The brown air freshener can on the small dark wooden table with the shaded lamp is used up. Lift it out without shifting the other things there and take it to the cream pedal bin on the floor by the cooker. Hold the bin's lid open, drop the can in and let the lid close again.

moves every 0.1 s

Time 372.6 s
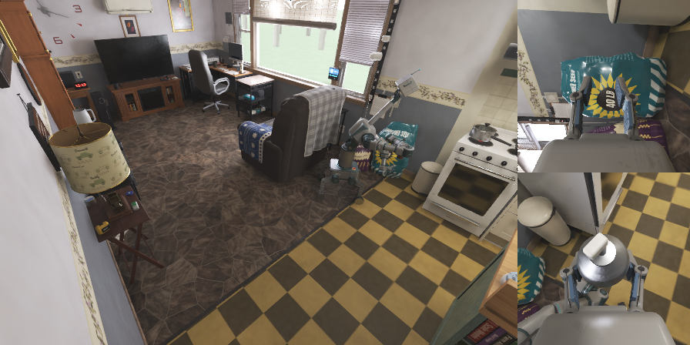C536 R878821774570564467458500409060e844781713 L903901819587500549500600500040e861836840

hold
hold
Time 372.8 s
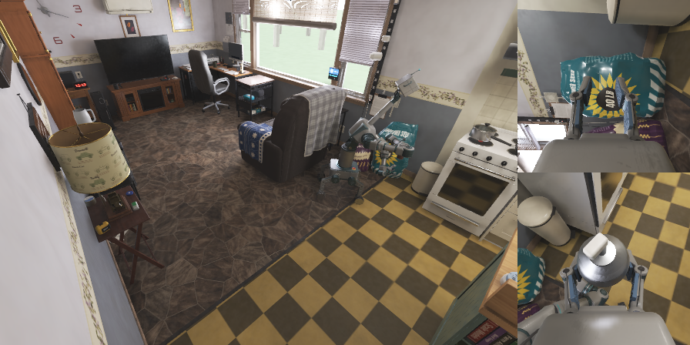C536 R878821774570564467458500409060e844781713 L903901819587500549500600500040e861836840

B504501499
B512504497
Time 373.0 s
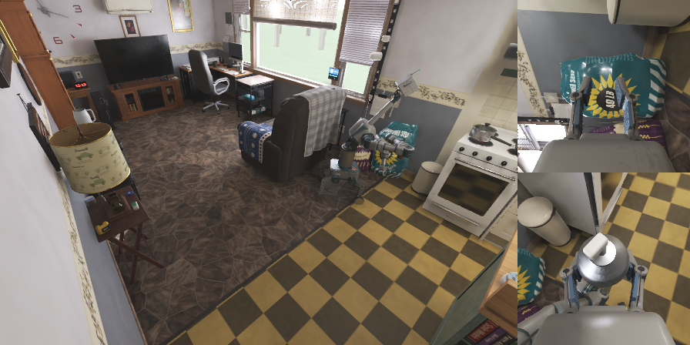C536 R879821774570564467457500410060e844781713 L904901818587500549500600500040e862836839

L500499501500500500500 B522507494
B531510491
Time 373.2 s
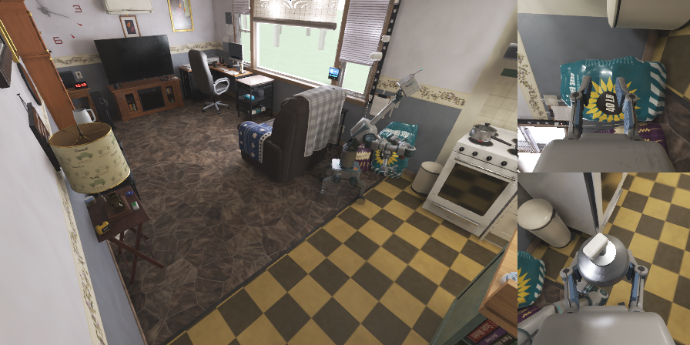C536 R884821773569564467456500410060e848781713 L910901817588500548500600500040e866836839

B540513488
B547515486
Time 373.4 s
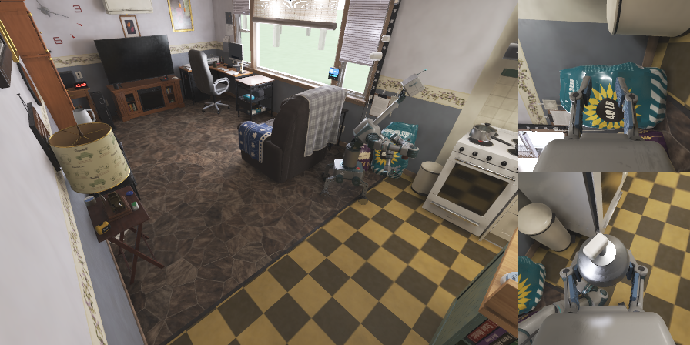C536 R893821772569564465455500411060e854781712 L919901816589500546500600500040e875836838

B554517484
B559518483
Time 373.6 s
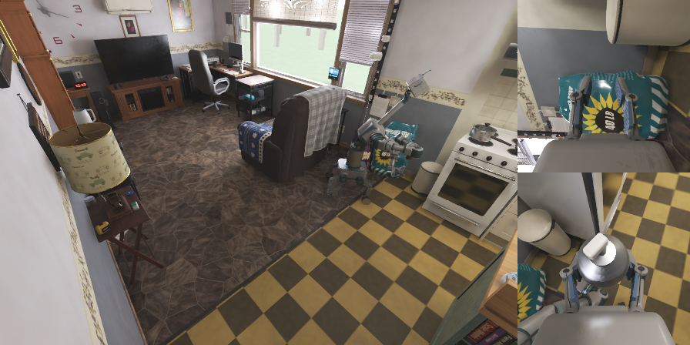C536 R901821770568564464453500412060e863781711 L928901814589500545500600500040e887836837

L500498501 B563519481
B565520481
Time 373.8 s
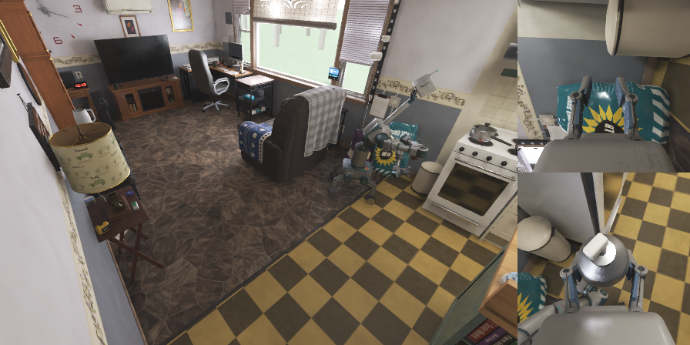C536 R916821767567564462450500413060e874781710 L945901809591500542500600500040e901836834

B566520481
B565520481
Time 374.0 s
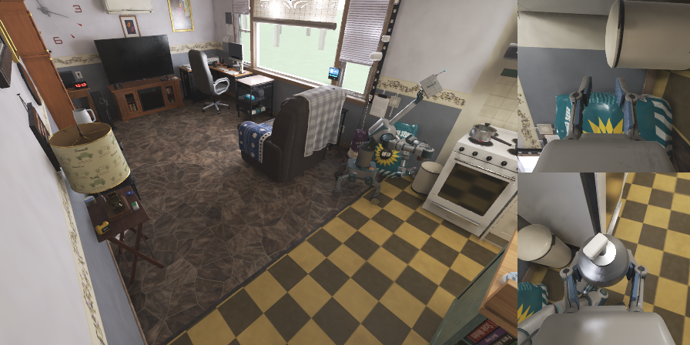C536 R929821764566564460448500415060e885781708 L959901806592500539500600500040e916836832

B563519480
B559518482
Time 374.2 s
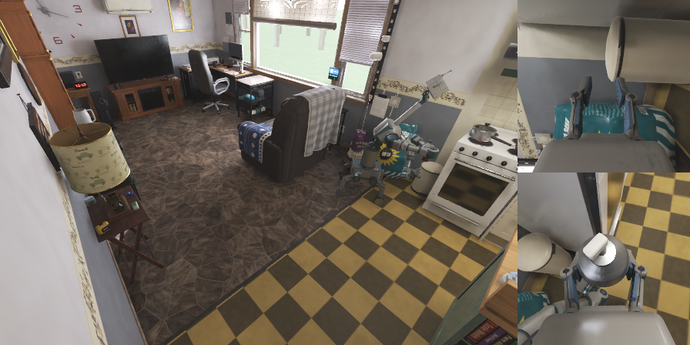C536 R941821760564564458445500416060e896781706 L972901801593500536499600500040e930836829

B553516485
B546515488
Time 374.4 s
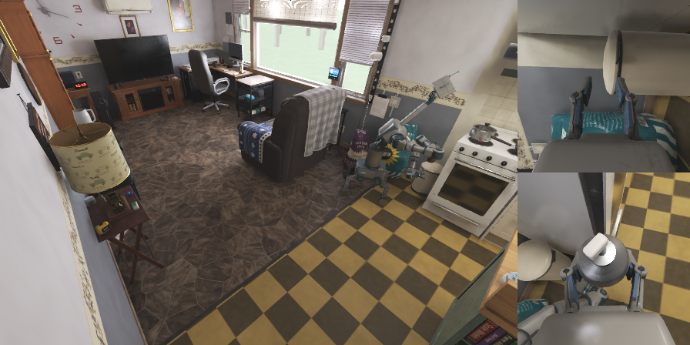C536 R952821758563564456443500418060e905782703 L983902798594501534499600500040e942837825

B538512489
B529509491
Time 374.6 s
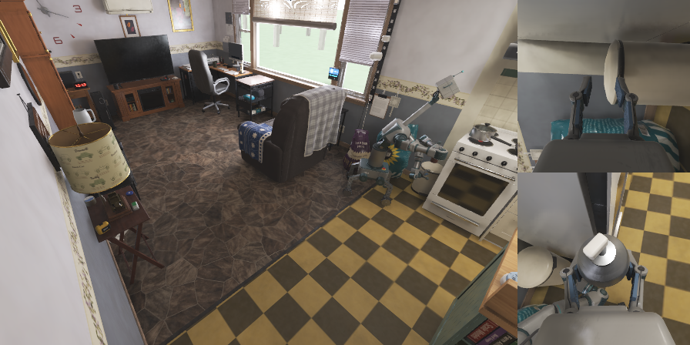C536 R958821755563564455442500419060e912781701 L991901795594501533499600500040e951836823

B519506494
B510504497
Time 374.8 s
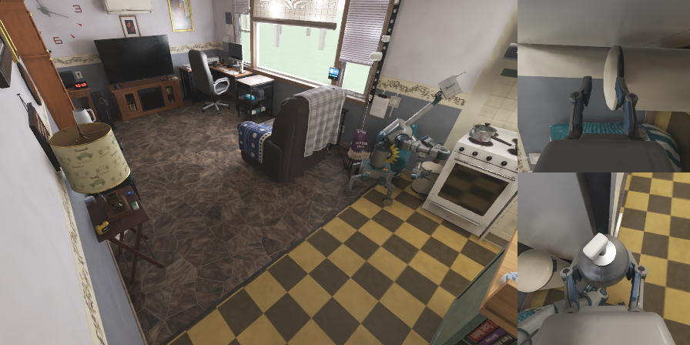C536 R962821754562564455441500419060e915781700 L994901793595501532499600500040e956836821

hold
hold
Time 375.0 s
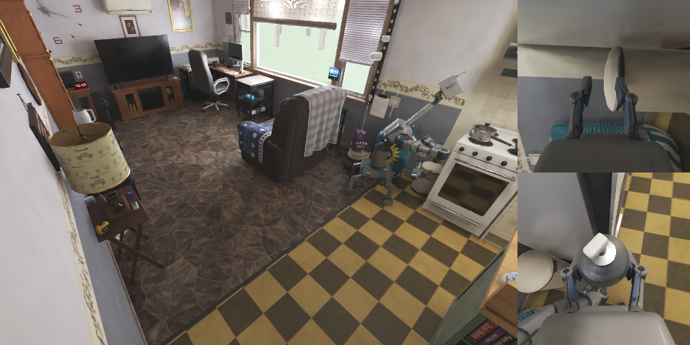C536 R962821754562564455441500419060e916781700 L994901793595500532500600500040e957836821

hold
hold
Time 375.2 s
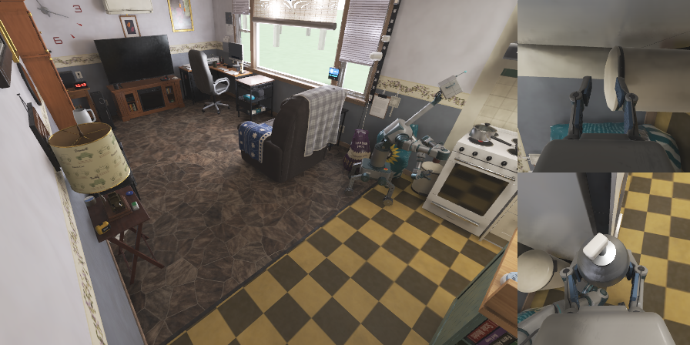C536 R961821754562564455441500419060e916781700 L994901793595500532500600500040e957836821

hold
hold
L506503504
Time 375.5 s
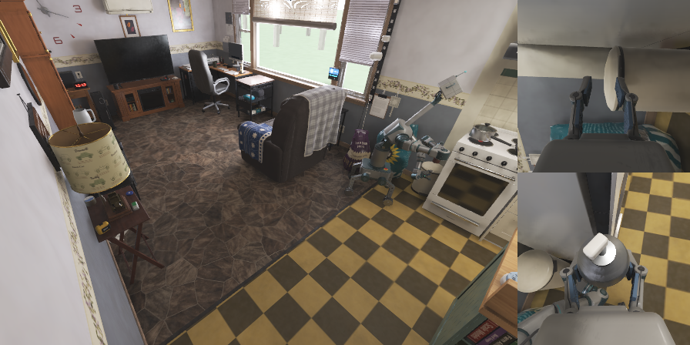C536 R961821754562564455441500419060e916781700 L994901793595500532500600500040e957836822

L513509507500500500497
L517514510
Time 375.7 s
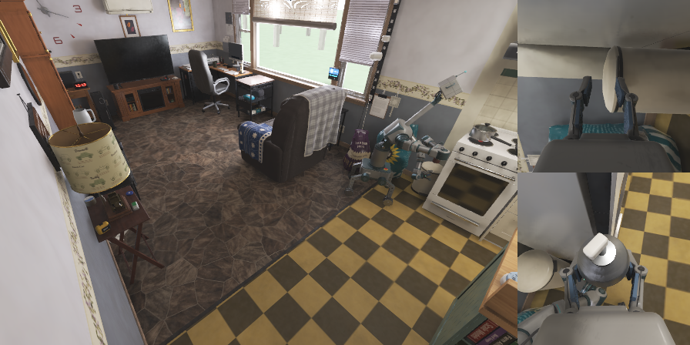C536 R961821754562564455441500419060e916781700 L997903795595500532500600500038e956838822

L519515510500501500495
L519515510
